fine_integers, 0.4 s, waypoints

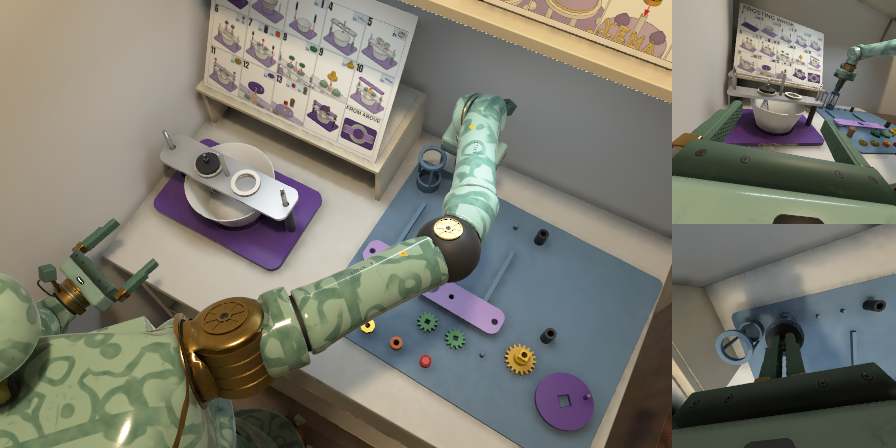R 356 -731 960, 9 -11 -99, -77 -64 0, 7. L 391 -64 979, 48 -88 4, -88 -48 -1, 110. Base. Camera -190 -333 2025, 43 -9 -90, -29 -96 -4
35631,-73147,95998,27868,-12998,1971,694,39053,-6381,97909,15267,-9138,16006,11000,0,0,0

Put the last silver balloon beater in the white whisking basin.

35666,-73140,101717,27873,-12999,1966,0,39074,-6376,97899,15268,-9135,16005,11000,14,16,4
